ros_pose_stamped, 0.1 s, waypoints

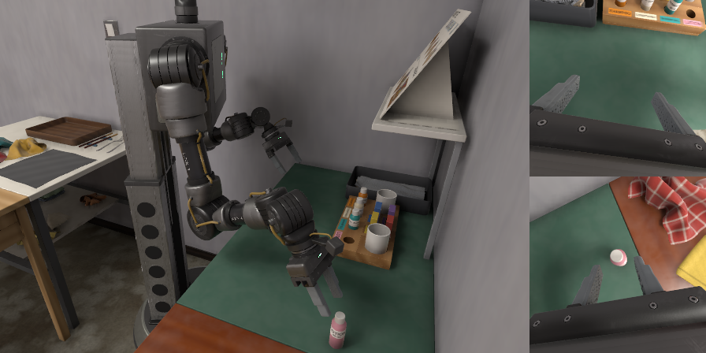R 422 -560 115, 43 -28 -86, -55 -84 0, 49. L 373 87 123, 55 -35 -75, -53 -85 0, 110. Base. Camera 287 -1082 668, -1 89 -45, 100 1 1
right_pose: {position: {x: 0.4224, y: -0.5595, z: 0.1151}, orientation: {x: 0.923, y: -0.277, z: 0.256, w: 0.076}}
right_gripper: {position: 0.0489}
left_pose: {position: {x: 0.3735, y: 0.0874, z: 0.1232}, orientation: {x: 0.900, y: -0.259, z: 0.336, w: 0.098}}
left_gripper: {position: 0.1100}
base: {forward: 0.0000, left: 0.0000, turn_left: 0.000}

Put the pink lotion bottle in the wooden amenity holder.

right_pose: {position: {x: 0.4288, y: -0.5630, z: 0.0959}, orientation: {x: 0.923, y: -0.274, z: 0.259, w: 0.076}}
left_pose: {position: {x: 0.3747, y: 0.0872, z: 0.1233}, orientation: {x: 0.901, y: -0.257, z: 0.336, w: 0.097}}
